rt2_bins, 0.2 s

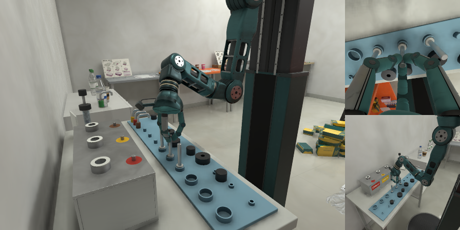R 415 46 95, 0 0 -100, -66 -75 0, 5, tips 0 -10 152, 9 5 152, -11 7 152. Base. Camera 661 612 376, -40 -86 -31, -90 43 -4

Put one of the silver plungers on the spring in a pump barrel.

0 128 128 134 128 128 128 240 128 125 130 130 129 131 126 129 130 128 128 128
